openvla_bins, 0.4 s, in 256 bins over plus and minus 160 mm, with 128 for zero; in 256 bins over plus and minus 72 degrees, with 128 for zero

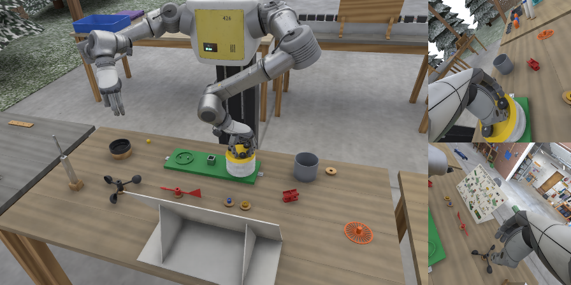R -335 -122 1094, 7 80 59, 19 57 -80, 33, tips 15 26 134, 25 75 135, 7 75 135, -11 44 71. L 108 41 1160, 7 80 59, -98 17 -12, 30, tips 15 -27 134, 26 -74 135, 7 -73 135, -11 -43 70. Base. Camera 847, -7 -80 -59

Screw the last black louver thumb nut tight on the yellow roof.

128 128 128 128 128 128 80 128 128 128 128 128 128 128 128 128 128 128 128 128 128 128 122 62 79 71 128 128 128 128 128 128 128 128 128 128 128 128 128 128 128
